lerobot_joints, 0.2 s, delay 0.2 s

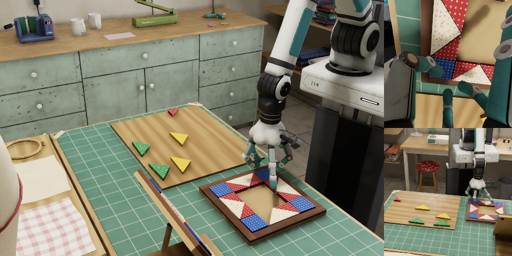R joints 2 27 130 0 23 58, 453 -10 63, 1 0 -100, 50 -86 0, 35, tips 0 -26 133, 112 -36 130, 15 21 133, -15 20 133, -111 -36 131. Torso joints 767. Base. Camera 1314 586 727, -61 -64 -47, -73 69 1
{"j1.pos": 1.6, "j2.pos": 26.9, "j3.pos": 129.8, "j4.pos": 0.1, "j5.pos": 22.8, "j6.pos": 58.1, "grip.pos": 22, "thumb_x.pos": 0.0, "thumb_y.pos": -25.9, "thumb_z.pos": 132.7, "index_x.pos": 112.3, "index_y.pos": -36.4, "index_z.pos": 129.7, "middle_x.pos": 15.0, "middle_y.pos": 20.7, "middle_z.pos": 133.0, "ring_x.pos": -15.2, "ring_y.pos": 20.4, "ring_z.pos": 132.9, "little_x.pos": -110.9, "little_y.pos": -36.2, "little_z.pos": 130.8, "t1.pos": 767.4, "forward.pos": 0.0, "left.pos": 0.0, "turn_left.pos": 0.0}

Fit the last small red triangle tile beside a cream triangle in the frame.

{"j1.pos": 19.7, "j2.pos": 25.8, "j3.pos": 130.0, "j4.pos": 0.0, "j5.pos": 24.0, "j6.pos": 40.2, "grip.pos": 23, "thumb_x.pos": 0.0, "thumb_y.pos": -26.0, "thumb_z.pos": 132.7, "index_x.pos": 112.2, "index_y.pos": -36.2, "index_z.pos": 130.1, "middle_x.pos": 15.2, "middle_y.pos": 21.0, "middle_z.pos": 133.0, "ring_x.pos": -15.4, "ring_y.pos": 20.6, "ring_z.pos": 132.9, "little_x.pos": -112.5, "little_y.pos": -36.5, "little_z.pos": 129.4, "t1.pos": 767.4, "forward.pos": 0.1, "left.pos": -0.1, "turn_left.pos": 0.0}
